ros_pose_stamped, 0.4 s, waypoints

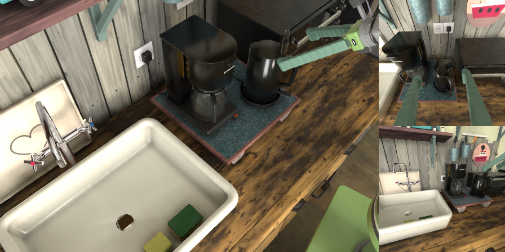R 610 -141 281, 74 -13 -66, -10 -99 8, 140. Camera 392 702 966, 37 -49 -79, -81 -58 -2
pose: {position: {x: 0.6098, y: -0.1407, z: 0.2809}, orientation: {x: 0.911, y: -0.029, z: 0.407, w: 0.057}}
gripper: {position: 0.1400}

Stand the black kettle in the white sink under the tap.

pose: {position: {x: 0.5702, y: -0.1899, z: 0.2278}, orientation: {x: 0.877, y: 0.076, z: 0.473, w: -0.040}}
